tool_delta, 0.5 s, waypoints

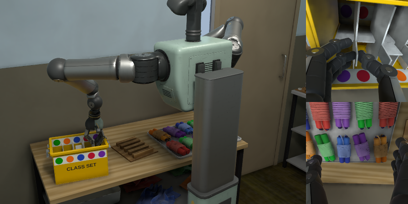R 211 687 1886, 0 100 0, -83 0 -56, 126, tips 0 -75 145, 23 74 147, 0 74 147, -23 74 147. L -320 792 1550, -12 99 11, -94 -8 -33, 0, tips 0 7 145, 23 -18 146, 0 -8 143, -23 -18 146. Base. Camera 963, 0 35 94, 100 1 0

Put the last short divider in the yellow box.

R500500500 L497502478500500500500t500502500i500498500m500499500r500498500 B500500500
